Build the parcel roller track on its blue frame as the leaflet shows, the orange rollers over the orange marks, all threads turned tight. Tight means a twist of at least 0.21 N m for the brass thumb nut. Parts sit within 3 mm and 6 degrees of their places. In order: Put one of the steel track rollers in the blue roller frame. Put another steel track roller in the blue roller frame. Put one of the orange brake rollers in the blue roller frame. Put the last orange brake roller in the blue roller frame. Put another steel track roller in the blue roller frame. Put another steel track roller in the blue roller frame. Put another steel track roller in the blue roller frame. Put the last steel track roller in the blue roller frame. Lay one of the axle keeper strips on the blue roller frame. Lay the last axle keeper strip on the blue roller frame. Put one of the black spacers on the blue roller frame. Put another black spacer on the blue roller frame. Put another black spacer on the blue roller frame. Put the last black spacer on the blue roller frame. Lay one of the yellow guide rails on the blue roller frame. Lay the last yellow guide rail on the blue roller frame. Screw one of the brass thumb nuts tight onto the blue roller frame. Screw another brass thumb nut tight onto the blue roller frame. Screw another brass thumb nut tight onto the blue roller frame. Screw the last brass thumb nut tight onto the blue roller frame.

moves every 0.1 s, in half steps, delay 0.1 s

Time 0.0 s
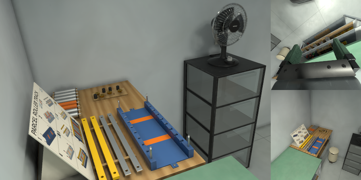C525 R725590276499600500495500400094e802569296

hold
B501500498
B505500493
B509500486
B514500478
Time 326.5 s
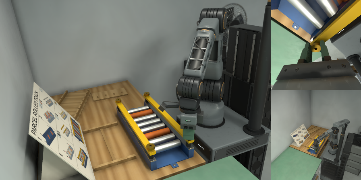C525 R537629425499600500528500596027e573537489

R499500501500564500500
R499500501500592500500
R499500501500600500500
R499500501500602500500
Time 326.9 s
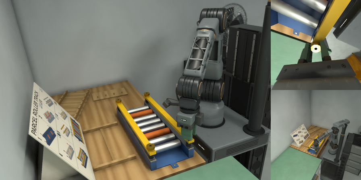C525 R537629425500600500564500577027e573537489

R499500501500602500500
R500500503501602501500
R501500501501602501500
R501500501501602501500
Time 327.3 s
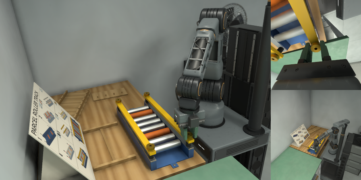C525 R537629425500600500599500512027e572537489

R501500501501602501500
R501500501501602501500
R501500501501602501500
R501500501501602501500
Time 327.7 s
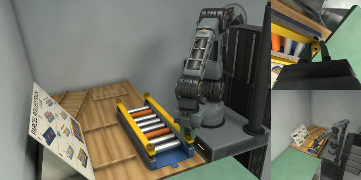C525 R537629425500600500580499440027e572537489

R501500501501602501500
R501500501501602501500
R501500501501602501500
R501500501501600501500
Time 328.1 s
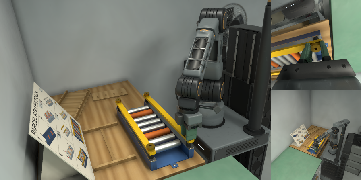C525 R537629425500600499516499401027e573537489

R501500501503602500500
R500500500503602500500
R500500500503602500500
R500500500503578500500
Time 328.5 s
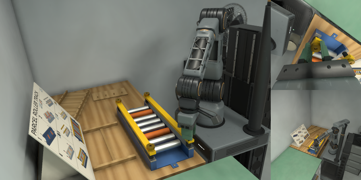C525 R537629425500600499444499417027e573537489

R501500499500538500500
R501500499500512500500
hold
R500500500500504500500
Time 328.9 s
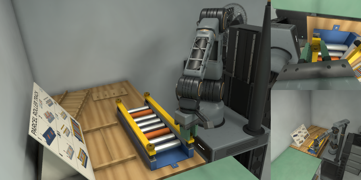C525 R537629425500600500419500441027e572537489

hold
R500500500500504500518
hold
hold
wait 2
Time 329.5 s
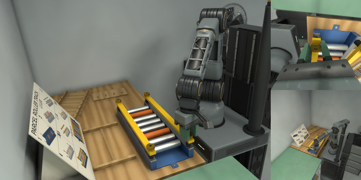C525 R537629425500600500419500442035e573537489

hold
hold
hold
R500482500
R500450500
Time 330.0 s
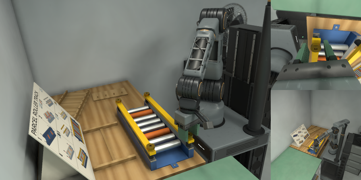C525 R537629425500600500418500443045e572537489

R500420500
R500400500
R499402499
R500420500
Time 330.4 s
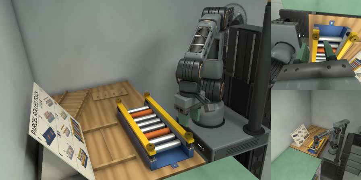C525 R537611425500600500418499443045e576537495

R500450500
R500478500
hold
hold
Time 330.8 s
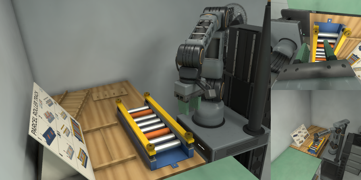C525 R537601425500600500418500443045e577537498

hold
hold
hold
hold
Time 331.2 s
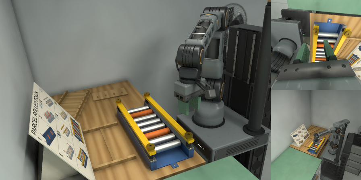C525 R537601425500600500418500443045e577537498

hold
hold
hold
hold
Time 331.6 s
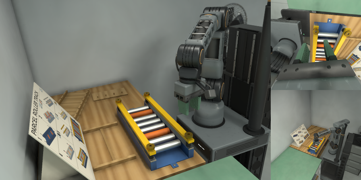C525 R537602425500600500418500443045e577537498

done
